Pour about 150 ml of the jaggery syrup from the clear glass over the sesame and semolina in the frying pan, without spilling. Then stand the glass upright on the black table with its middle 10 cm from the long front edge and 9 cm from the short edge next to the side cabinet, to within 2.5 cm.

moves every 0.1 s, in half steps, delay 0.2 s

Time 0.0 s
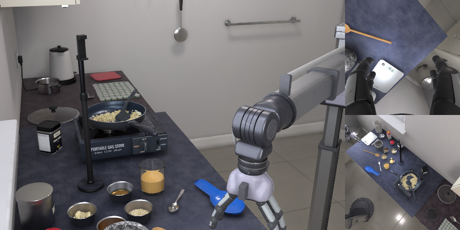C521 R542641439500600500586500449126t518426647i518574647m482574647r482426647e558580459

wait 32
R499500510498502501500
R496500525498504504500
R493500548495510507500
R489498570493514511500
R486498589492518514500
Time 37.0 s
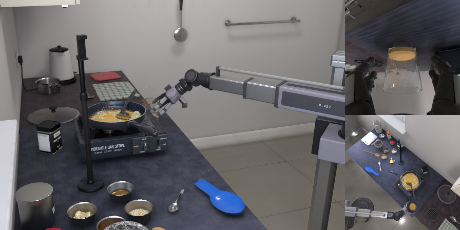C521 R489679730425566504495500400126t519427647i518574646m482574647r482426647e552638713

R570500495
R545500498
hold
R504500500
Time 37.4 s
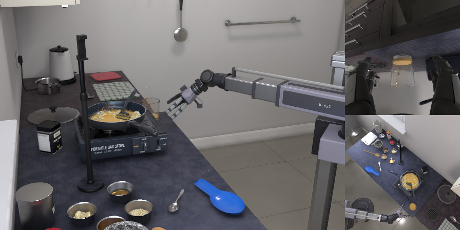C521 R502679729425566504495500400126t519426646i518574647m482574647r482426647e568638711

hold
hold
hold
hold
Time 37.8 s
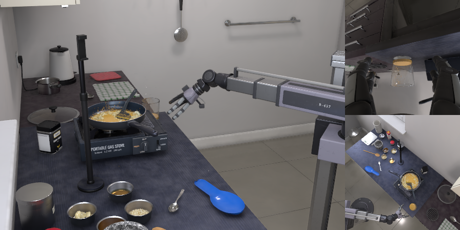C521 R502679729425566504495500400126t519426647i518574647m482574647r482426647e568638711

R500500500
hold
hold
hold
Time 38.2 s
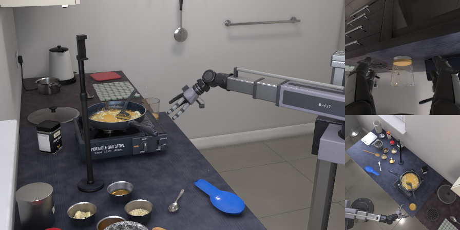C521 R502679729425566504495500400126t519426647i518574647m482574647r482426647e568638711

hold
hold
hold
hold
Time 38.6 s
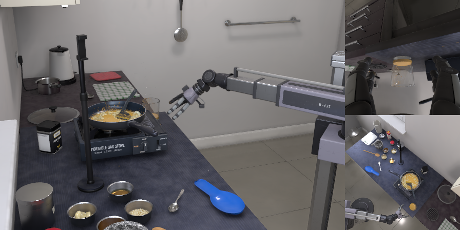C521 R502679729425566504495500400126t519426647i518574647m482574647r482426647e568638711

hold
hold
hold
hold
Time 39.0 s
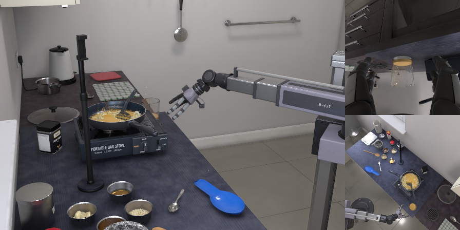C521 R502679729425566504495500400126t519426647i518574647m482574647r482426647e568638711

hold
hold
hold
hold
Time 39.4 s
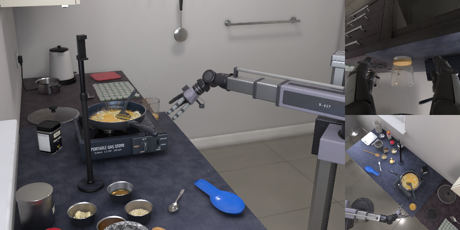C521 R502679729425566504495500400126t519426647i518574647m482574647r482426647e568638711

hold
hold
hold
hold
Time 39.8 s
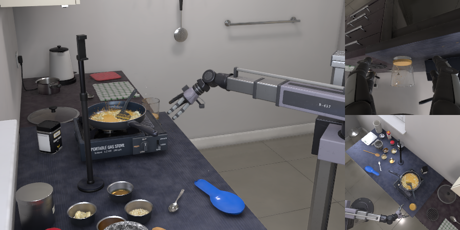C521 R502679729425566504495500400126t519426647i518574647m482574647r482426647e568638711

hold
hold
hold
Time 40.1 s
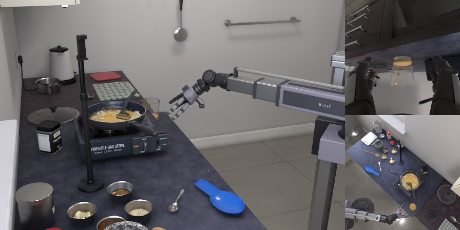C521 R502679729425566504495500400126t519426647i518574647m482574647r482426647e568638711

hold
hold
hold
hold
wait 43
done
